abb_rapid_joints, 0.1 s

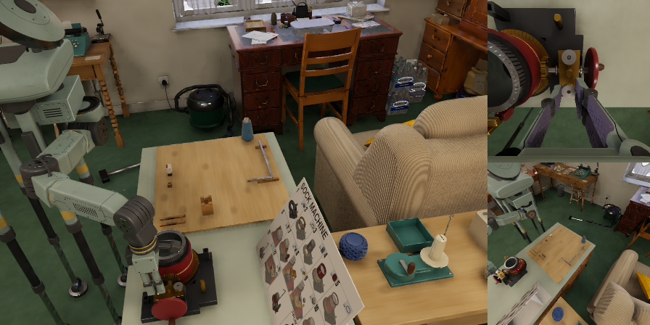R joints 103 101 -91 67 -80 93 -35, 449 -593 117, 1 0 -100, -2 -100 0, 23. Torso joints 610. Base. Camera 617 -1242 942, 10 80 -59, 98 -17 -5
MoveAbsJ [103.4,100.8,-90.9,66.9,-79.6,93.1,-35.3], vmax, fine, tool0;
g_MoveTo 22.5;
Set_torso [609.8];
Set_base [0.0,0.0,0.0];

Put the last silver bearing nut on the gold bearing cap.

MoveAbsJ [103.6,100.6,-91.0,67.2,-79.8,92.8,-35.3], vmax, fine, tool0;
g_MoveTo 0.0;
